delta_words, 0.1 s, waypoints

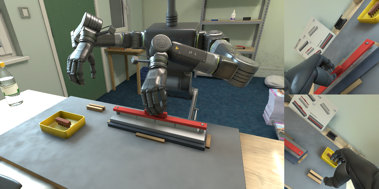R -223 221 618, 2 100 -2, -36 -2 -93, 60, tips 15 9 124, 22 84 125, 4 84 125, -13 84 122, -27 87 109. L 31 295 486, 17 97 -17, 46 7 88, 5, tips 16 -36 124, 23 -57 125, 3 -57 125, -12 -53 121, -27 -53 109. Base. Camera 1190, -2 43 90, 100 4 0

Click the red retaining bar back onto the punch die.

R right 0 tipaway 1 tipleft 1 close 1t500500500i500499500m500499500r500499500l500500500 L down 1 tipaway 0 close 5t499501500i500500500m500499500r500499500l499499500 B500500500
